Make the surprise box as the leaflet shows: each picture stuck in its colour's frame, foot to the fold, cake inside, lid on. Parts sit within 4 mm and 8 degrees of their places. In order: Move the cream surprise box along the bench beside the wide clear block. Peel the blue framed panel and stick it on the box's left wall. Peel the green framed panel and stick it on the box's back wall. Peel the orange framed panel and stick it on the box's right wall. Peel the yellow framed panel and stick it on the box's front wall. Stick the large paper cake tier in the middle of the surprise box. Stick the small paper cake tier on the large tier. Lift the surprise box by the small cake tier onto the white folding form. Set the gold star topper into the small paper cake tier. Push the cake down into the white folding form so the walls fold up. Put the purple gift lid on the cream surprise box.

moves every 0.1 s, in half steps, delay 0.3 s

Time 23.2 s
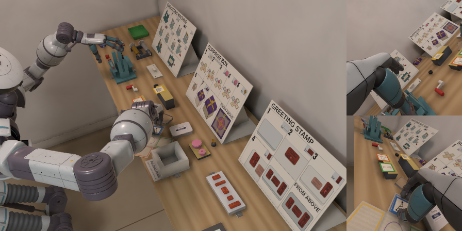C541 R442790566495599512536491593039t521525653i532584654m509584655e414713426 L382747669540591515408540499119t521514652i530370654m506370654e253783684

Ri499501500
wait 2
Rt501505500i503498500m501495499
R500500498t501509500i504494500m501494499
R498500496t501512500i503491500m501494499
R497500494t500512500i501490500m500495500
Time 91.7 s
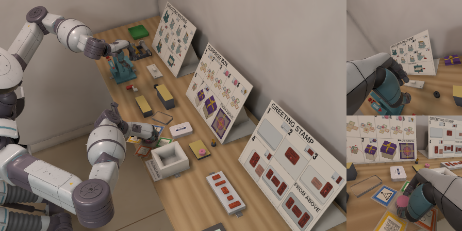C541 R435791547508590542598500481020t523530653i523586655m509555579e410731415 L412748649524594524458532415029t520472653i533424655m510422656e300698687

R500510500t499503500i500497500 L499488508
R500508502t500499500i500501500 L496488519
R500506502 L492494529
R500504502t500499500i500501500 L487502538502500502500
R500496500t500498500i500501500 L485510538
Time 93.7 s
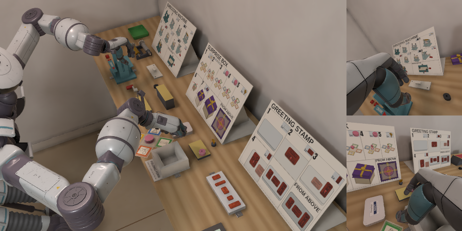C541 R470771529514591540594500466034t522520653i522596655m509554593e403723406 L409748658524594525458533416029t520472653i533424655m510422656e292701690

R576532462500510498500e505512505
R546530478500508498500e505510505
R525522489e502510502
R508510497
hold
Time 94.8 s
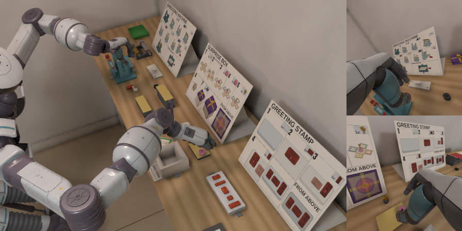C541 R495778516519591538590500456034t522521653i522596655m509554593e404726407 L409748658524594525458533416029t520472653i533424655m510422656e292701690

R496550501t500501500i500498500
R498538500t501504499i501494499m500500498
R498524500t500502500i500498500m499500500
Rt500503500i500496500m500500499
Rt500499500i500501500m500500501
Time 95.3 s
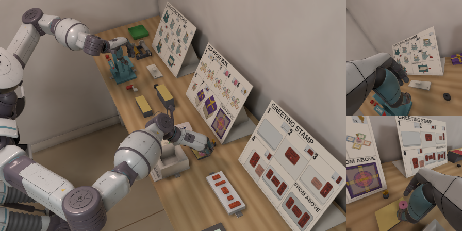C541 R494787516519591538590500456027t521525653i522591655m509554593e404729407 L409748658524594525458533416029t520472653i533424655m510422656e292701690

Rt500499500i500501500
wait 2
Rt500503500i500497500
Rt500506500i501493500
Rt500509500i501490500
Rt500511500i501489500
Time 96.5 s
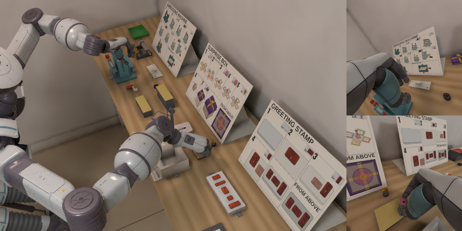C541 R494788517519591538590500456011t521536654i523580655m509554593e404730407 L409748658524594525458533416029t520472653i533424655m510422656e292701690

Ri501490497m500500496
Rt501513497i501490497m500500496
Rm500500496
R500498500m500500496
R500492500m500500496e500488500
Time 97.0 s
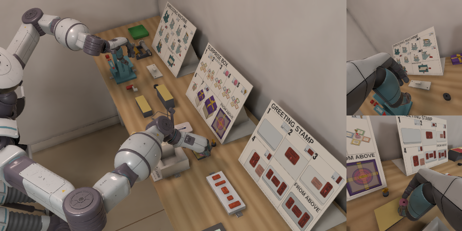C541 R494788517519591538590500456011t521535653i524577654m509554588e404730407 L409748658524594525458533416029t520472653i533424655m510422656e292701690

R498482502
R493472505i502489497m500500496
R477458511500502500500
R456440522
R432434535500504500500t502512497m500501498
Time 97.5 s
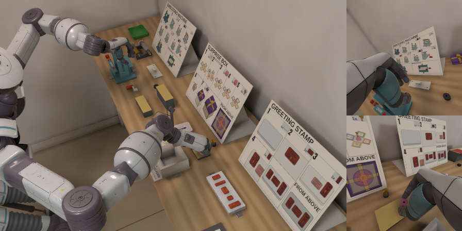C541 R494786517519591538590500456011t521535653i523578654m509555582e404729407 L409748658524594525458533416029t520472653i533424655m510422656e292701690

R409442546500504500500e508474513
R396458552498506500500e512472519
R388474557498506502500
R387488559498506502500
R385502559498504502500e530492549
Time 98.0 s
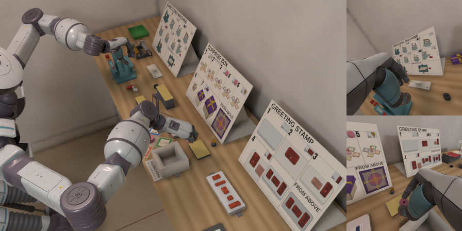C541 R479772524521590538588499453011t521535653i524578654m509555579e404725408 L409748658524594525458533416029t520472653i533424655m510422656e292701690

R387510559500504502500e531488556
R388522557500506502500e537494566 Le500502500
R398536551e535504572
R413558543498504502500e535522568 Le502512500
R440550534e527520551
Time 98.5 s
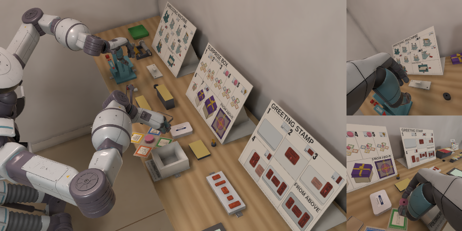C541 R449771540523590537586499448011t521535653i524578654m509556578e412721421 L409747658524594525458533416029t520472653i533424655m510422656e292699690

R464546517e516522532
R487520508e506506513
Re501500506
hold
hold
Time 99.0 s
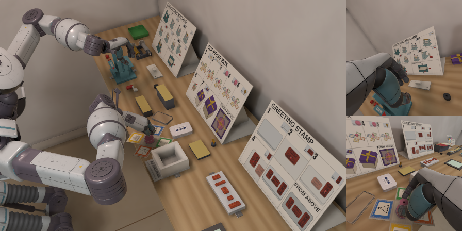C541 R435781548523590536584499447011t521535653i524578654m509556578e418725431 L409748658524594525458533416029t520472653i533424655m510422656e292701690

hold
hold
hold
R498506500
R498512500
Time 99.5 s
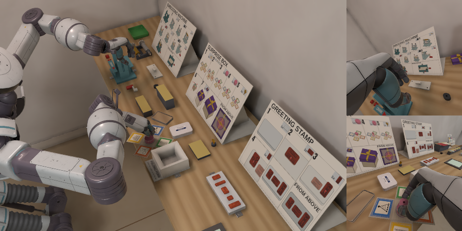C541 R435782548523591536585500447011t521535653i524578654m509556578e418725431 L409748658524594525458533416029t520472653i533424655m510422656e292701690

R500520500t503512497i501489497
R502522500
R500522498
R500518500
R500514500
R500512500
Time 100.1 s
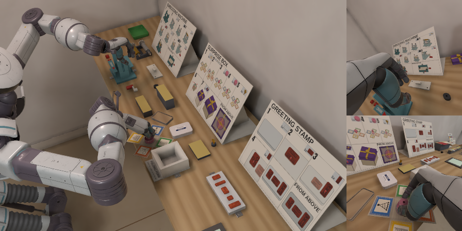C541 R435786548523591536585500447011t523536653i523578655m509556578e418727432 L409748658524594525458533416029t520472653i533424655m510422656e292701690

hold
Rt499511497
hold
hold
R500502500
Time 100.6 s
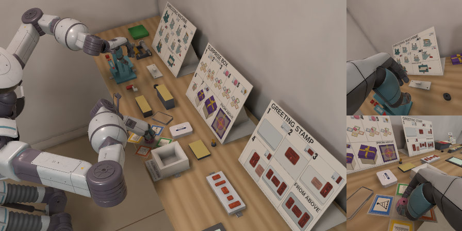C541 R435788547523590536585500447010t524536653i523578654m509556578e418729432 L409748658524594525458533416029t520472653i533424655m510422656e292701690

R500496500
R500490500
R500484500e500486500
R500480500t500506499i501492498
R498474500t500503499i501495499
R500454500m500500502
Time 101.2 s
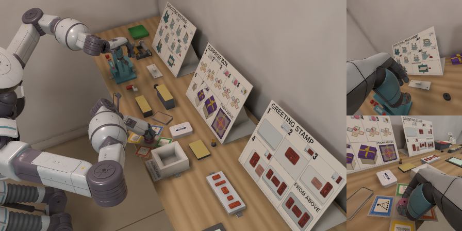C541 R435787547523591536585500447010t523536653i523578654m509556578e418728432 L409748658524594525458533416029t520472653i533424655m510422656e292701690

R502436498e495464495
R510426485500492500500t500505499m500500502
R520430471500484500500
R537448445500470500500t500506499m500500501
R553466425500460500500t500505499e420504361
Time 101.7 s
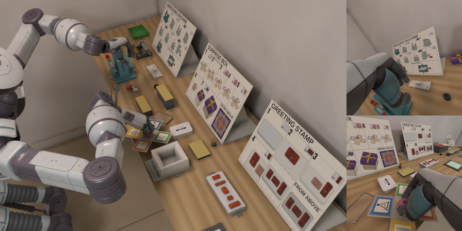C541 R435776547523590536585500447011t522535653i524578655m509555580e418723431 L409748658524594525458533416029t520472653i533424655m510422656e292701690

R561482411500452500500e398516348
R563492409502450500500t500506499i500493498e393524360
R565500409504450499500t501508499i501492498m500500499
R563510411502450502500t501509499i501491498m500500498
R560516418502454502500t501510498i502490498
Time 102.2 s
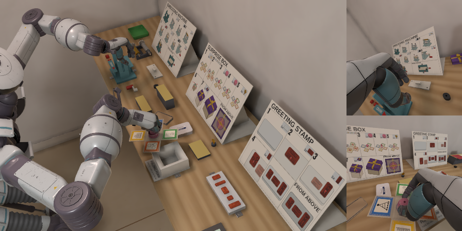C541 R445766531511591540597500475011t522535653i524578655m509555581e402721405 L409748658524594525458533416029t520472653i533424655m510422656e292701690

R553522427502460500500t501511497i502489497
R538520449504472499500
R522516471504484499500t501512497i502488496
R509508489i501488497
R503504496500498498500t501510498i501490497
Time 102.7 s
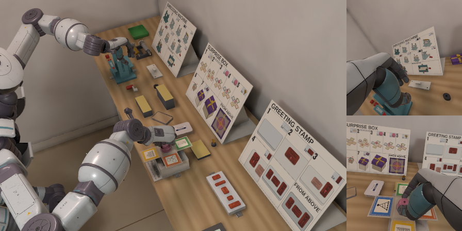C541 R459769511494591541599500514010t522536653i524577655m509555579e381728384 L409748658524594525458533416029t520472653i533424655m510422656e292701690

R498500500t500506499i500493499
Rt500505499i500494499
Rm500500501
Ri501494498m500500502
hold
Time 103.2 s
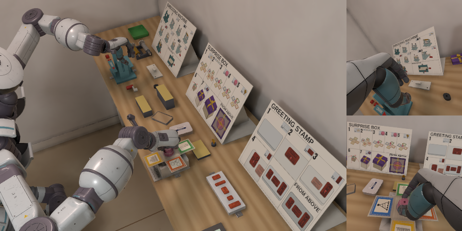C541 R460770509493590542598499519010t522536653i523578655m509555579e378729382 L409748658524594525458533416029t520472653i533424655m510422656e292701690

R500502502500502500500
R500506502502504500500
R500512502504504499500
R500516500504504501500
R500516500
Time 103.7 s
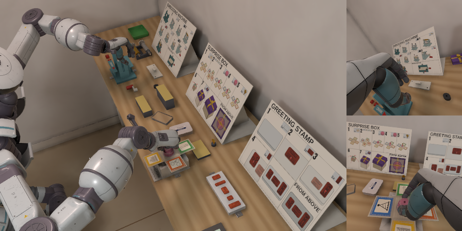C541 R460770509493590542598499518010t522536653i523578655m509555581e378729382 L409748658524594525458533416029t520472653i533424655m510422656e292701690

R502512500500502500500
R502508500
hold
hold
hold
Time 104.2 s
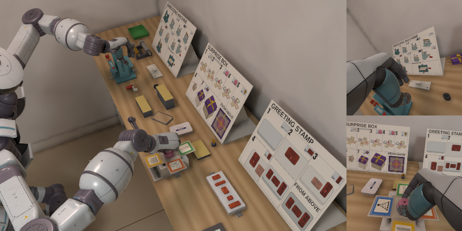C541 R460774509494590544599499515010t522536653i524578655m509555581e378730382 L409748658524594525458533416029t520472653i533424655m510422656e292701690

R500500500t500503499i500497499
Rt500501500i500499500
R500498500t500499500i500501500
R500496500
R500494500t500499500i500501500
R500488500t500499500i500501500
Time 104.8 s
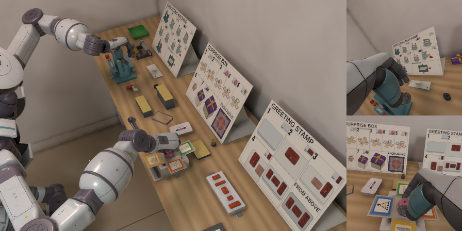C541 R460774509494590544599499515012t522535653i523579655m509555581e378730382 L409748658524594525458533416029t520472653i533424655m510422656e292701690

R500474500t500495500i499504500
R500464502t500492500i499509500m500498504
R504464503i499509500m500498505e509484505
R513472508496500501500t500497500m500500504
R537468517490498499500t500499500m500501508
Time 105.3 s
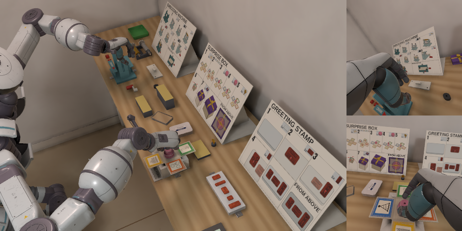C541 R460770509494590544599499515016t522532653i523582655m509555581e378729382 L409748658524594525458533416029t520472653i533424655m510422656e292701690

R558466531484498498500
R585474546475498495500m500500506
R602488555471496494500e593468599
R611508560469496494500e595468613
R613526560467496492500e590472617
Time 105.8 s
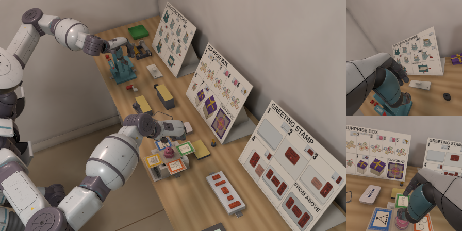C541 R469762513494593537599500516025t522526653i522589655m509554591e385725387 L409748658524594525458533416029t520472653i533424655m510422656e292701690

R608546557469498492500e581486615
R599558552471498492500e566494608
R580566540477498493500e552504592
R558562531483498494500e535510566
R536546515489500495500
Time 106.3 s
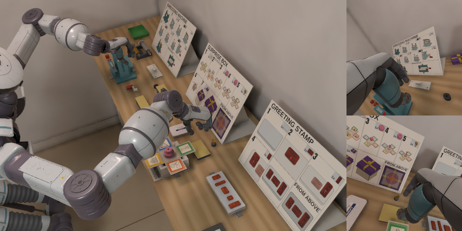C541 R496767526497599511598501520025t522526653i522590655m509554593e408719414 L409748658524594525458533416029t520472653i533424655m510422656e292701690

R517530508
R506512501
hold
R500502500500500498500
hold
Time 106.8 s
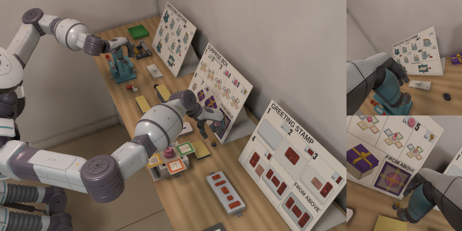C541 R507779531499600500598501520025t522526653i522590655m509554593e417720430 L409748658524594525458533416029t520472653i533424655m510422656e292701690

hold
R504514499t500504500i500495500
R508528499t500505500i501493500
R508544499t500505500
R506546499500498500500t500504500i501496500
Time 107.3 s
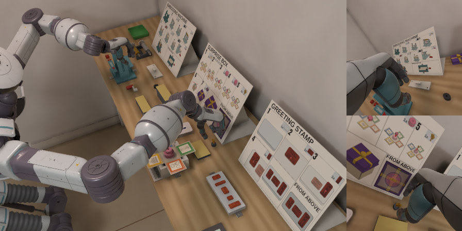C541 R507779531500600500598500521025t522527653i522590655m509554593e417721430 L409748658524594525458533416029t520472653i533424655m510422656e292701690

R502538500t500504500i500498500e502512502
R502520500t500502499i500495499e500502500
R500506500t499500500i500499500
Rt500501500
hold
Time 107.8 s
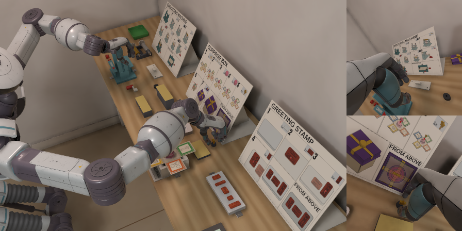C541 R509789531500600500598500521014t522533653i523582655m509554593e417725430 L409749658524594525458533416029t520472653i533424655m510422656e292701690

Rt500501500
hold
Rt500503500i500496500
Rt500504500i500494500
Rt500504500
Rt500504500i501494500
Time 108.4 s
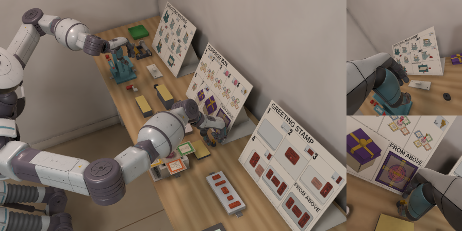C541 R509789531500600500598500521013t522535653i523581655m509554593e417724430 L409748658524594525458533416029t520472653i533424655m510422656e292701690

Rt500504500i501494500
Ri501494500
Rt500504500i501494500
Rt499504500i500494500
Rt499504500i500495500
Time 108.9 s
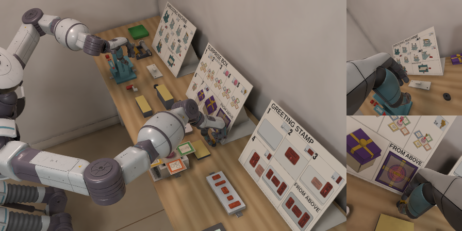C541 R509789531500600500598500521002t522541653i524572655m509554593e417724430 L409748658524594525458533416029t520472653i533424655m510422656e292701690

Rt499500500i500497499
Rt501506498i501492497m500500499
Rt502514495i502487495m500499496
Rt503520493i503486494
Rt503520493m500500496
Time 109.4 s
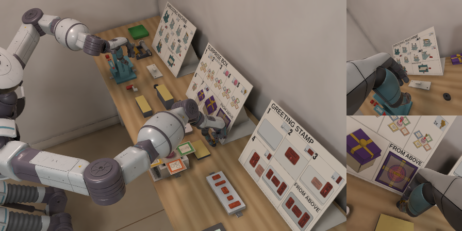C541 R509789531500600500598500521000t521542654i525565655m509554593e417724430 L409748658524594525458533416029t520472653i533424655m510422656e292701690

Rm500500496
Rt503518494m500500496
R498496500i501487494m500500496
R498492500
R498484500i501487494m500500496
